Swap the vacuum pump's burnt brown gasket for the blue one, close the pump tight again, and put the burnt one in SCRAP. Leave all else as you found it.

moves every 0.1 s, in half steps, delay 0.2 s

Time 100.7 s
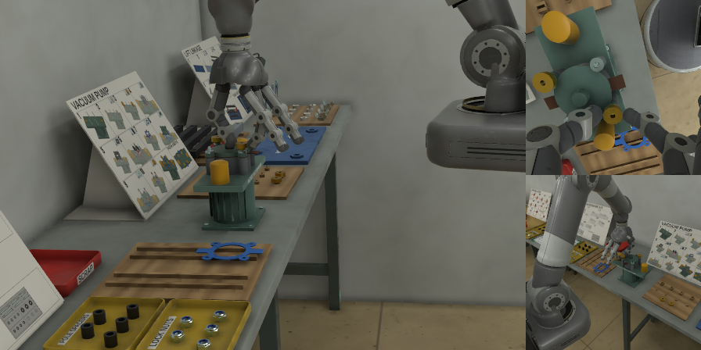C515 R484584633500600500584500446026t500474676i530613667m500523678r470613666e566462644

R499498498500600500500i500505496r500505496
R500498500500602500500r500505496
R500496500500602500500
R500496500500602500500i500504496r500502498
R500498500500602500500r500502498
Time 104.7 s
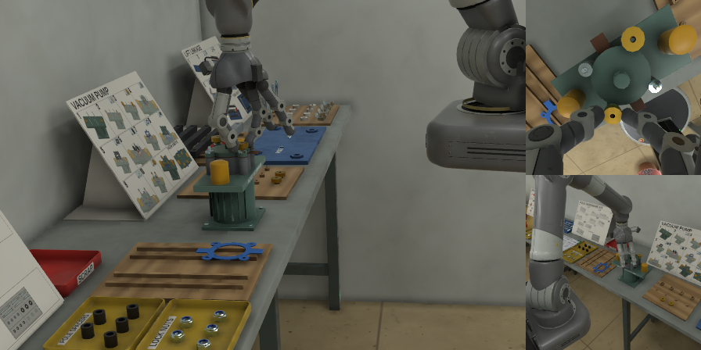C515 R484584634500600500565500576020t500476676i530612667m500520678r470609669e566462619

R501498502500400500500
R500500500500398500500
R500500500500398500500
R500500500499398498500
R500500500499398498500
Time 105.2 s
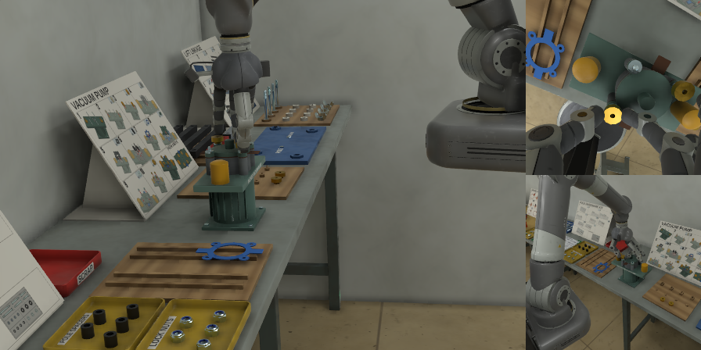C515 R484584634500600501471499596020t500476676i530610669m500520678r470609669e566461625

R500500500500398500500
R500500500498400501500
R500500500500398500500
R500500500500398500500
R500498500500398500500
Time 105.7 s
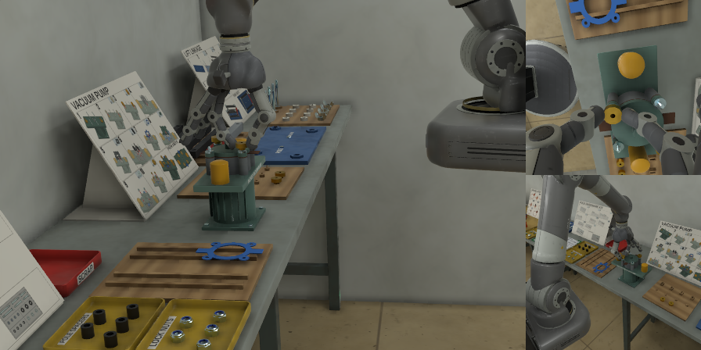C515 R483584633500600500404500528020t500476676i530610669m500520678r470609669e566461630

R500500500499400498500
R500500500500400500500
R500500500500398500500
R502498499500398500500
R500500500500398500500
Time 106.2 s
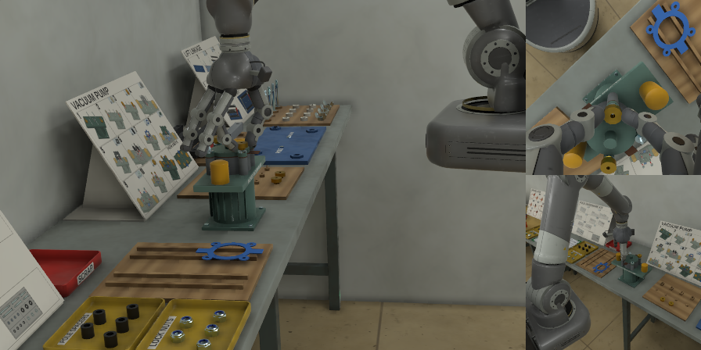C515 R483584633500600500424500435020t500476676i530610669m500520678r470609669e566461635

R500500500500398500500
R502500499500398500500
R500500500500398500500
R500500500500400500500
R500500500500398500500t500502500m500497499
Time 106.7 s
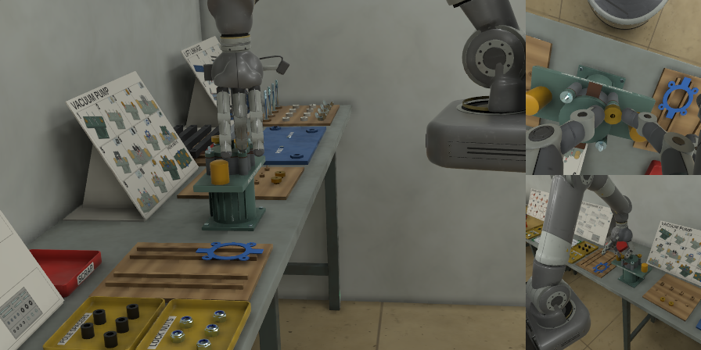C515 R484584633500600500513500401020t500476676i530610669m500520678r470609669e567462640

R502500499500398500500t500499500m500500501
R502500499500418500500t500498500m500502500
R501500502500460500500m500502500
R500500500
hold
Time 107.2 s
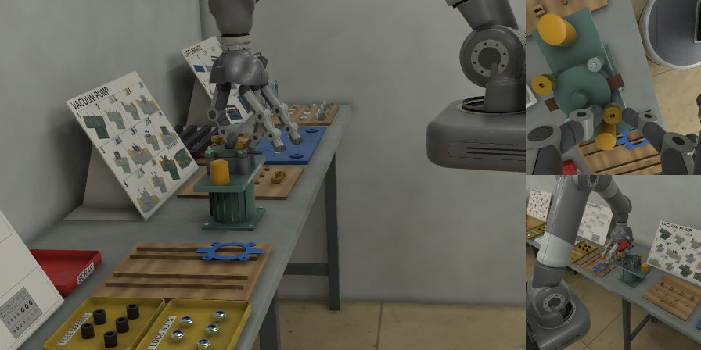C515 R484584633500600500584500446023t500474676i530610669m500521679r470609669e567462645

hold
R500498500500544500500
R500498500500588500500
R500498500500602500500
R500498500500602500500i500505497m500501500r500505497
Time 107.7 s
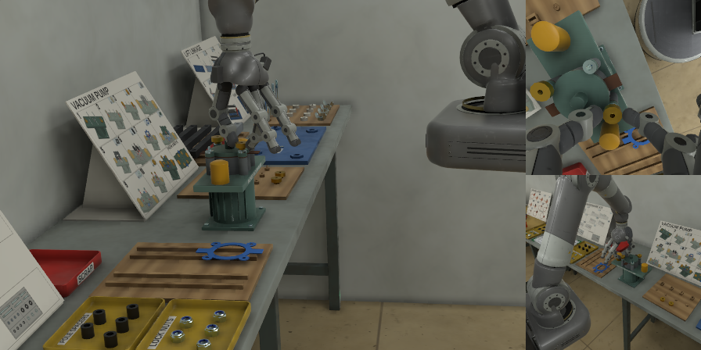C515 R484584633500600500570500428025t500474676i530610669m500522678r470609669e567462644

R500496500500602500500t500501500
R500496500500602500500
R498498501500602500500i500503497r500505496
R498500501500602500500i500505496r500507494
R500500500500602500500
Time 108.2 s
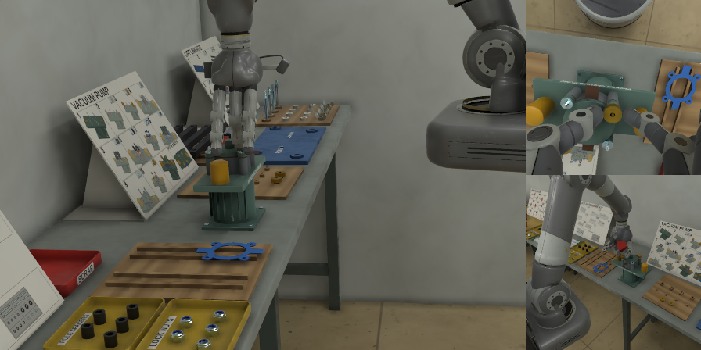C515 R484583633500600500478500403025t500474676i530615665m500523678r470613666e567461639

R500498500500602500500i500508493
R500498500500602500500i500505496r500502498
R500498500500600500500i500505496r500503498
R501500502500600500500i500503497
R501500502500602500500i500502498
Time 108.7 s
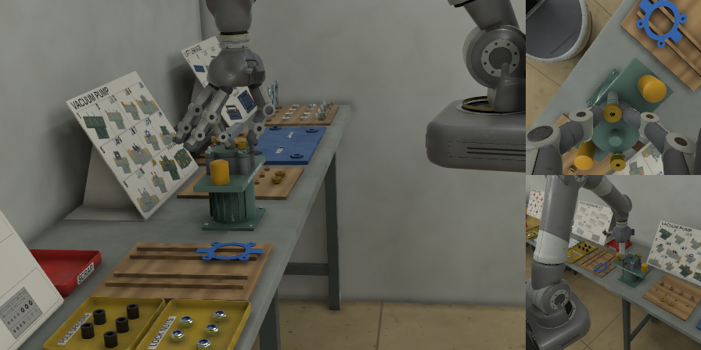C515 R483583633500600500406500466025t500475676i530619662m500523678r470620660e567461634

R501500502500602500500i500502498r500501499
R500500500500602500500r500501499e500500478
R500500500500600500500
R500500500500600500500i500501499r500501499
R501500502500602500500i500501499r500501499
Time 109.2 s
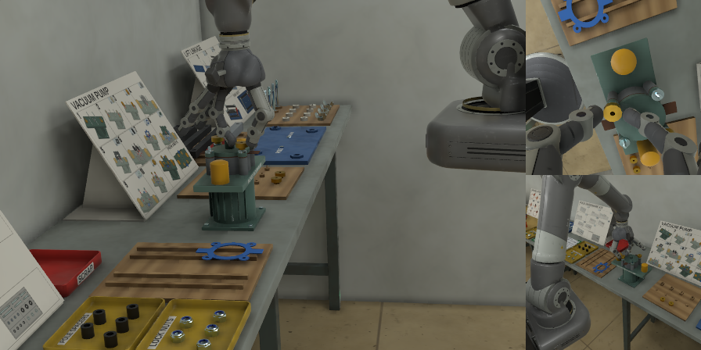C515 R483583634500600500420500560025t500475676i530623658m500523678r470623658e567461629

R503502501500602500500
R502502499501602502500
R500502500501602502500
R500502500500600500500
R500502500500600500500
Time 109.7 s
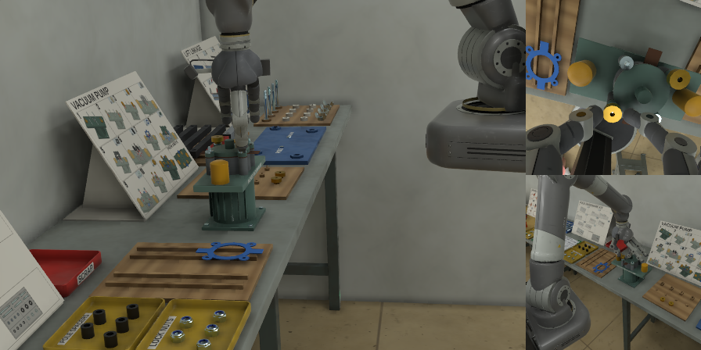C515 R484583634500600500507500600025t500475676i530624657m500523678r470624657e567461625

R500502500500602500500
R502502499500602500500
R502502499500600500500t500502500m500498500
R500502500500600500500t500501500m500494500
R500500500502602499500
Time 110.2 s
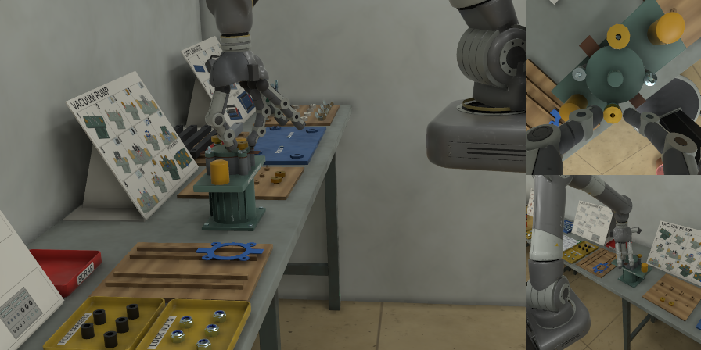C515 R484584633500600500587500549025t500474676i530624657m500523678r470624657e566462619

R500500500502574499500m500494500
R500500500500532500500t500504499i500499501m500496498r500499501
R500500500i500494505m500495497r500494505
Ri500493506r500493506
Rt500505499i500492506m500494498r500492506
